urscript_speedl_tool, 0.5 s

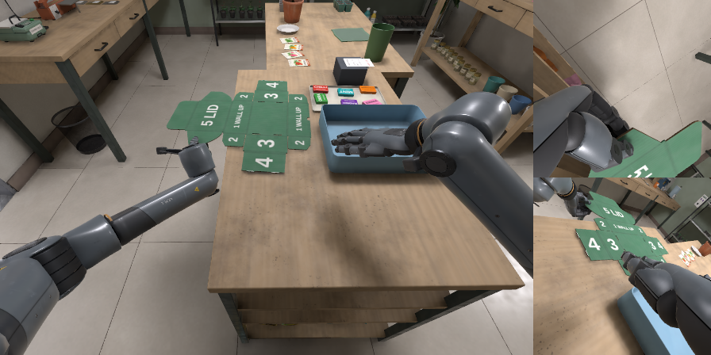R 224 405 374, -1 100 1, -50 -1 87, 28, tips 58 103 74, 33 143 97, 6 153 101, -22 144 97. L -233 533 625, -17 0 99, 9 -100 2, 0, tips 17 -40 123, 24 -54 125, 6 -53 124, -13 -50 121. Base. Head 0 49. Camera 1316, 0 75 66, 100 0 0

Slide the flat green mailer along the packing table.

speedl(in_tool([0.000, 0.000, 0.000, 0.00, 0.00, 0.00]), a=5) # right
rq_move(181) # right
set_thumb([0.000, 0.000, 0.000]) # right
set_index([0.000, 0.000, 0.000]) # right
set_middle([0.000, 0.000, 0.000]) # right
set_ring([0.000, 0.000, 0.000]) # right
speedl(in_tool([0.004, -0.001, -0.040, 0.01, 0.02, -0.01]), a=5) # left
rq_move(255) # left
set_thumb([0.000, 0.000, 0.000]) # left
set_index([0.000, 0.000, 0.000]) # left
set_middle([0.000, 0.000, 0.000]) # left
set_ring([0.000, 0.000, 0.000]) # left
set_base([0.000, 0.000, 0.000])
set_head([0.00, 0.00])
